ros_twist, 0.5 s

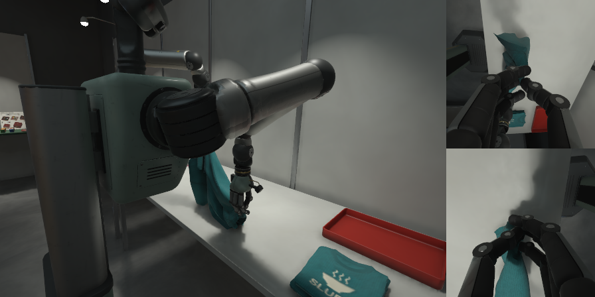R 410 -55 124, 2 -1 -100, -100 -1 -2, 0, tips 0 -5 143, 23 -8 141, 0 10 149, -23 -7 141. L 452 234 399, 9 1 -100, 100 1 9, 0, tips 0 9 144, 23 6 144, 0 -9 148, -23 2 144. Base. Camera -147 -566 533, 65 73 -22, 75 -66 1

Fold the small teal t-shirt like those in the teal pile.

right_twist: {linear: {x: 0.016, y: -0.040, z: 0.044}, angular: {x: 0.00, y: -0.02, z: 0.00}}
right_gripper: {position: 0.000}
right_thumb: {thumb_x: 0.000, thumb_y: 0.000, thumb_z: 0.000}
right_index: {index_x: 0.000, index_y: 0.000, index_z: 0.000}
right_middle: {middle_x: 0.000, middle_y: 0.000, middle_z: 0.000}
right_ring: {ring_x: 0.000, ring_y: 0.000, ring_z: 0.000}
left_twist: {linear: {x: 0.000, y: -0.001, z: 0.000}, angular: {x: 0.00, y: 0.00, z: 0.00}}
left_gripper: {position: 0.000}
left_thumb: {thumb_x: 0.000, thumb_y: 0.000, thumb_z: 0.000}
left_index: {index_x: 0.000, index_y: 0.000, index_z: 0.000}
left_middle: {middle_x: 0.000, middle_y: 0.000, middle_z: 0.000}
left_ring: {ring_x: 0.000, ring_y: 0.000, ring_z: 0.000}
cmd_vel: {linear: {x: 0.000, y: 0.000}, angular: {z: 0.000}}
